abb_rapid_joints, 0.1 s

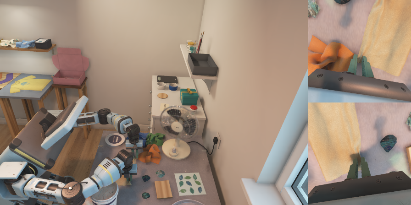R joints 137 18 -85 69 -87 89 -39, 671 -83 25, 10 13 -99, 99 1 10, 10. L joints 137 19 -84 65 -87 90 -44, 687 104 28, 10 -13 -99, -99 1 -10, 14. Torso joints 166. Base. Camera 786 -988 1129, 0 86 -52, 100 3 6
T_ROB_R: MoveAbsJ [137.2,18.5,-85.0,69.3,-87.0,88.8,-39.4], vmax, fine, tool0;
T_ROB_R: g_MoveTo 10.4;
T_ROB_L: MoveAbsJ [137.1,18.8,-84.4,64.9,-87.2,89.5,-44.2], vmax, fine, tool0;
T_ROB_L: g_MoveTo 14.5;
Set_torso [165.6];
Set_base [0.0,0.0,0.0];

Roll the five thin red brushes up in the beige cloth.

T_ROB_R: MoveAbsJ [137.1,18.3,-85.0,68.7,-87.1,88.7,-39.8], vmax, fine, tool0;
T_ROB_R: g_MoveTo 22.0;
T_ROB_L: MoveAbsJ [137.1,18.7,-84.4,64.6,-87.2,89.5,-44.4], vmax, fine, tool0;
T_ROB_L: g_MoveTo 21.8;
Set_base [-0.1,0.0,0.0];
